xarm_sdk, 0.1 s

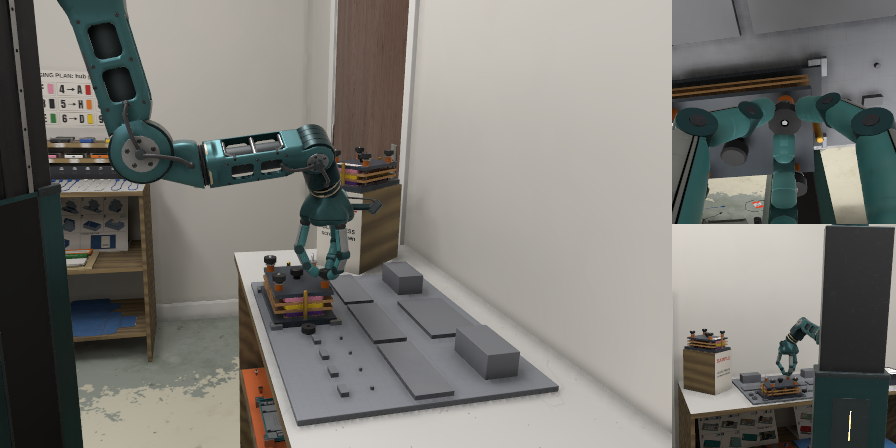R 396 218 104, 0 1 -100, -21 -98 -1, 20, tips 0 -17 153, 16 9 152, -16 9 152. Base. Camera 567 -718 425, -16 96 -24, 98 17 3
arm.set_servo_cartesian([395.7, 217.5, 103.5, -179.3, -0.1, -11.9])
arm.set_gripper_position(114)
arm.move_thumb(0.0, -16.9, 152.7)
arm.move_index(16.4, 9.5, 152.2)
arm.move_middle(-16.4, 9.5, 151.6)
base.move(0.0, 0.0, 0.0)

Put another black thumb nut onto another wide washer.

arm.set_servo_cartesian([396.2, 217.2, 102.8, -179.4, -0.1, -12.0])
arm.set_gripper_position(121)
arm.move_thumb(0.0, -18.1, 152.7)
arm.move_index(17.4, 10.0, 152.2)
arm.move_middle(-17.6, 10.1, 151.7)
base.move(0.3, 0.0, 0.0)
